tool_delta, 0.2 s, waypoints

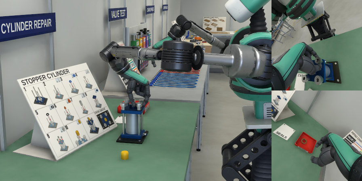R 116 294 1870, 0 100 0, -98 0 21, 22, tips 15 22 124, 15 73 126, 7 44 74, -10 40 66, -21 39 59. L 12 379 1463, 0 100 0, -98 0 -20, 12, tips 15 -29 124, 15 -66 125, 7 -45 62, -10 -43 56, -22 -42 51. Base. Camera 525, 0 22 98, 100 0 0

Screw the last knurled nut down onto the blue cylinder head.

R500500500t500500500i500499500m500500500r500500499l500501499 L501500495500500442502t500502500i500499500m500500500r500500500l501501501 B500500500
